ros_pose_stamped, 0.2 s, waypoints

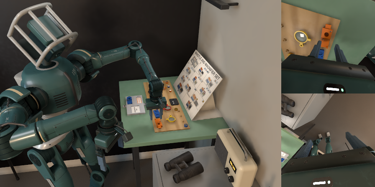R 495 -223 260, 0 0 -100, 0 -100 0, 110. L 450 287 50, -1 0 -100, -84 -54 0, 44. Base. Camera 871 -718 904, -38 75 -54, 90 43 -4
right_pose: {position: {x: 0.4951, y: -0.2230, z: 0.2600}, orientation: {x: -1.000, y: 0.000, z: 0.000, w: 0.000}}
right_gripper: {position: 0.1100}
left_pose: {position: {x: 0.4502, y: 0.2871, z: 0.0498}, orientation: {x: -0.879, y: 0.477, z: 0.003, w: 0.000}}
left_gripper: {position: 0.0441}
base: {forward: 0.0000, left: 0.0000, turn_left: 0.000}

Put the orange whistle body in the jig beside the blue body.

right_pose: {position: {x: 0.4948, y: -0.2228, z: 0.2599}, orientation: {x: -1.000, y: 0.000, z: 0.000, w: 0.000}}
left_pose: {position: {x: 0.4717, y: 0.2742, z: 0.0447}, orientation: {x: -0.879, y: 0.477, z: 0.003, w: 0.000}}
base: {forward: 0.0000, left: 0.0002, turn_left: 0.000}
